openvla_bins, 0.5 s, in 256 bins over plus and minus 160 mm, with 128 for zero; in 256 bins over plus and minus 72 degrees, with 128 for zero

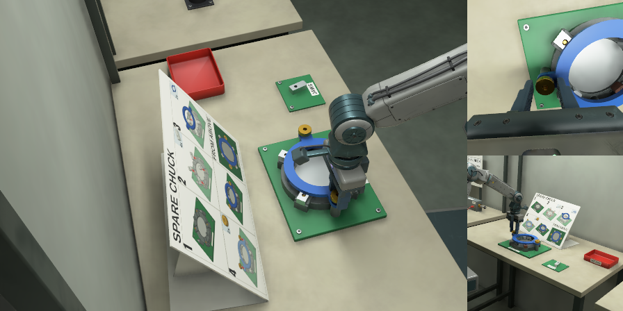R 215 81 1033, 6 64 76, -21 -74 64, 38. Base. Camera 938, -6 -64 -77

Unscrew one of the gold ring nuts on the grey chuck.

128 128 128 129 127 127 1 128 128 128
